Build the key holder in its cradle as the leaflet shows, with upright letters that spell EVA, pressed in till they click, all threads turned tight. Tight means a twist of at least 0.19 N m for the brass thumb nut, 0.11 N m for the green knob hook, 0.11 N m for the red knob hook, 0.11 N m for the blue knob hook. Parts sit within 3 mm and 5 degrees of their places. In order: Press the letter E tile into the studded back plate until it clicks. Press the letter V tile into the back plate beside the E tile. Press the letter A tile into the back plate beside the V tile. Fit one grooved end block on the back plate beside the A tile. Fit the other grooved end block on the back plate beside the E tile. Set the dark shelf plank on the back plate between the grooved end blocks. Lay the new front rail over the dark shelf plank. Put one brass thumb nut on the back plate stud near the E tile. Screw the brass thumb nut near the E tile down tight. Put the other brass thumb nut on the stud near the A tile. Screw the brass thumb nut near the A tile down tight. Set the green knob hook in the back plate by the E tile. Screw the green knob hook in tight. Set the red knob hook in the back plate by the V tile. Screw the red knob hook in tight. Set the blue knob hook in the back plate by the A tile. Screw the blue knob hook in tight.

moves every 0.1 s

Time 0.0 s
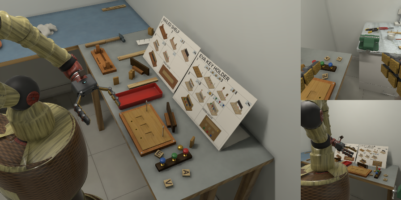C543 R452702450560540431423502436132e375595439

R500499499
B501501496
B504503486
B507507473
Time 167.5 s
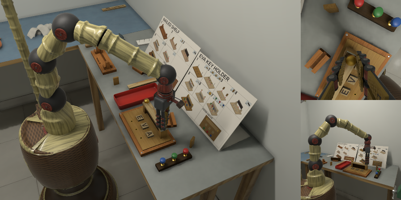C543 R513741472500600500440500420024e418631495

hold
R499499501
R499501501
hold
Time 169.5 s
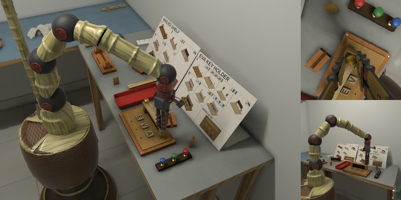C543 R513740472500600500440499420024e418631495

hold
R497498501
R496498501
R496498500
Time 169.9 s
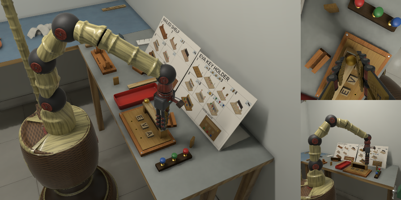C543 R513741472500600499440500420024e417630496

hold
R497498499
hold
R499499499500500500500
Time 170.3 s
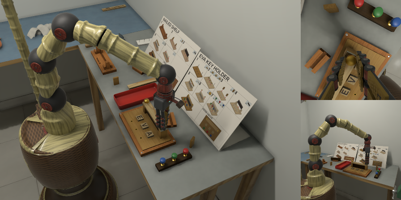C543 R513741472500600500440500420024e417630495

hold
R500498500
hold
R500498501
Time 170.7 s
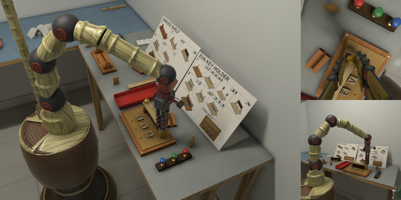C543 R513741472500600500440500420024e418631495

R500498502
hold
R499498502
R498501501
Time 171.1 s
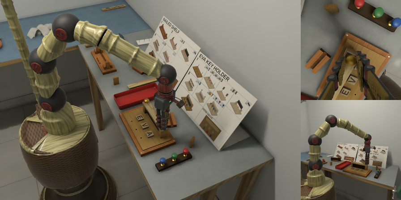C543 R513741472500600500440500420024e418631495

R497503500
hold
hold
R498501500
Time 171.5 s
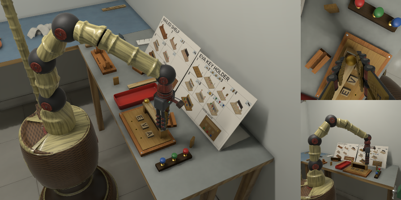C543 R513741472500600500440500420024e418631495

R498499500
hold
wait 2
R499501500
hold
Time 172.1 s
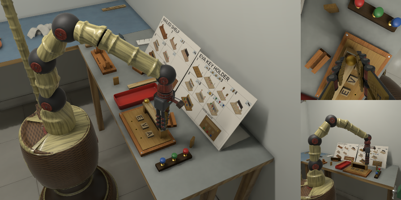C543 R513741472500600500440500420024e418631495

R499502501
hold
R499502500
R498502501
R499502501
R500501501
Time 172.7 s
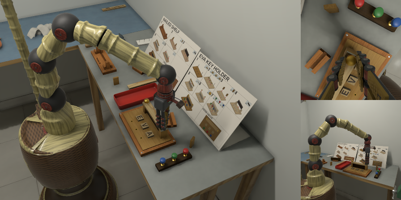C543 R513741472500600500440500420024e418631495

R499502500
R498502499
hold
R497501500
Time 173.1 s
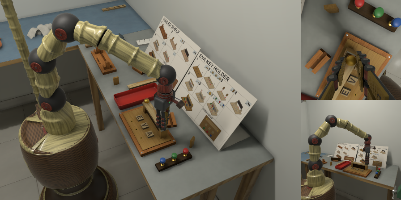C543 R513741472500600500440500420024e418631495

R496501500
R496502500
hold
R496502502
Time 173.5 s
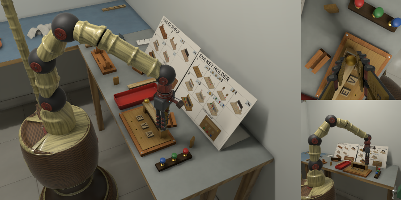C543 R513741472501600500440500420024e417631495

hold
R497502502
R498502502
hold
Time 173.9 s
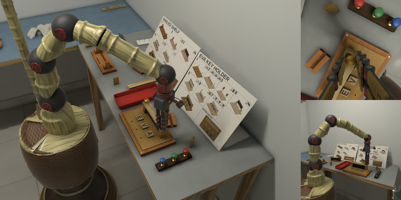C543 R513741472500600500440500420024e417631495

R499502502501500500500
R500502502
R500502501
R500502500
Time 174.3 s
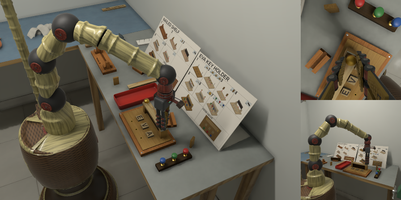C543 R513741472500600500440500420024e418631495

hold
R500502499
R500502498
R499501498
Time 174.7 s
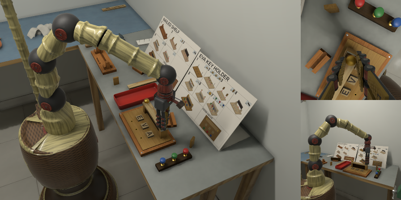C543 R513741472500600501440500420024e418631495

hold
R498502497
R497501497
hold
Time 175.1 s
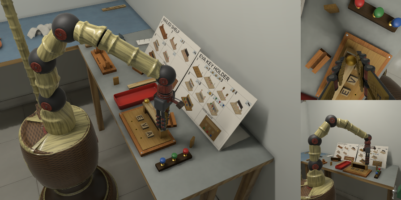C543 R513741472501600501440501420024e418631495

R496502498
R495502498
R495502499
R495502500
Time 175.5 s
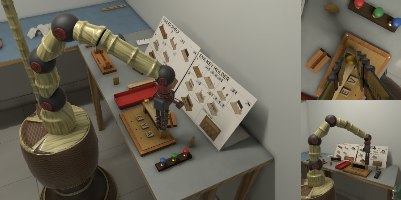C543 R513741472501600501440501420024e417630495

R494502501
hold
R495502502
R495502504
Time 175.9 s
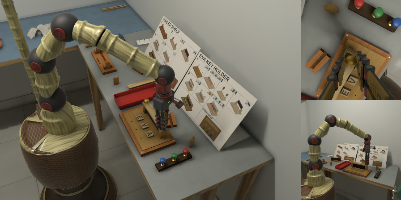C543 R512741472502600500440501420024e416630495

hold
R495503505
R496503505
R497502505
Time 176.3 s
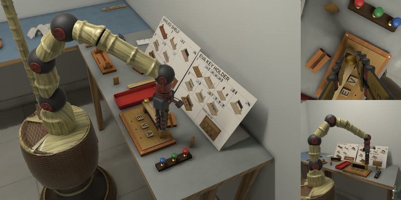C543 R512741472501600499440500420024e416630496

R498502505
R499503503
R500503502
R500502500
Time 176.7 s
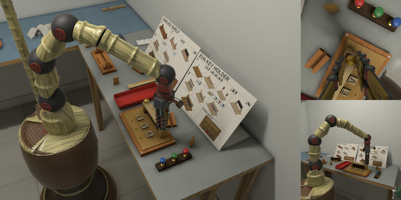C543 R513741472500600500440500420024e418631495

R500502499
R499502498500499500500
R499502498
R498502498
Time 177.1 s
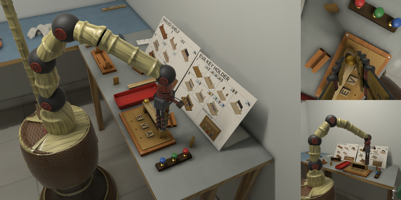C543 R513741472500600500441500419024e418631495

hold
R499502499
R500502499
R500502498
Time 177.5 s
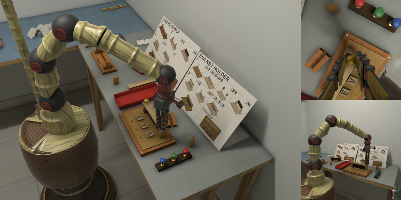C543 R513741472500600500441500419024e418631495

R501502497
R502501497
R502502497
R502502497
R500499499500500500500
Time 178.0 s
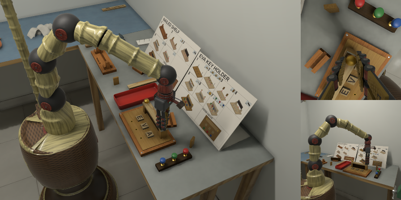C543 R513741472500600501441500419024e419631495

hold
hold
hold
hold
R500499497
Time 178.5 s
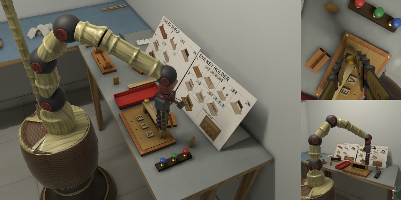C543 R513741472499600501441500419024e419631495

R501499496
hold
hold
hold
R500499498
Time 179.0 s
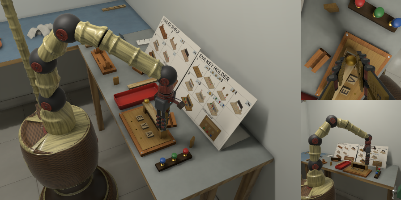C543 R513741472499600501441500419024e419631495

R500500499
hold
hold
R499500499499524499500
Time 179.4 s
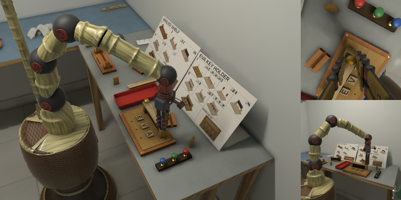C543 R513741472499600501438500421024e419631495

R499499499498548499500
R499499499499559499500
R500499499499559500500
R500499499499560500500
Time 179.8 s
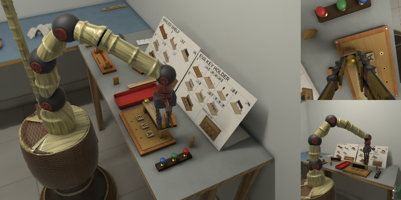C543 R513741472500600500400500492024e418631495

R500499499500557500500
R500499499500544500500
R500499499500530500500
R500499499500522500500
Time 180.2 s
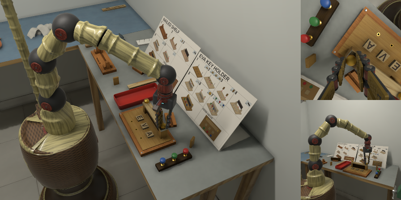C543 R513741472500600500412500548024e418631495

R500499499500520500500
R500499499500520500500
R500499499500523500500
R500499499500536500500
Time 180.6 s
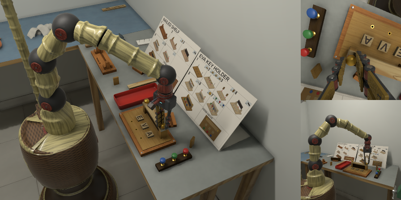C543 R513741472500600500432500573024e418631495

R500499499500550501500
R500499499500558501500
R500499499500560500500
R500499499500560500500
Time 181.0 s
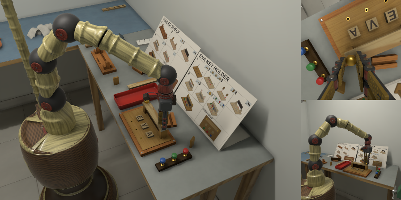C543 R513741472499600500507500600024e419631495

R500499499500560500500
R500499499499560500500
R500499499499560500500
R500499499499560500500
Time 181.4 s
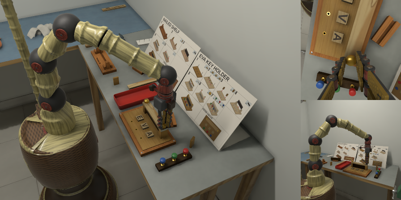C543 R513741472499600501580500560024e419631495

R500499499499560499500
R500499499499560499500
R500499499499558500500
R500499499499544500500
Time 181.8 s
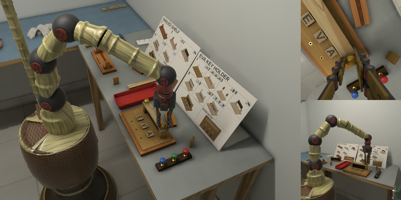C543 R513741472500600501598501481024e418631495

R500499499499530500500
R500499499500522499500
R500499499500520499500
R500499499499520500500
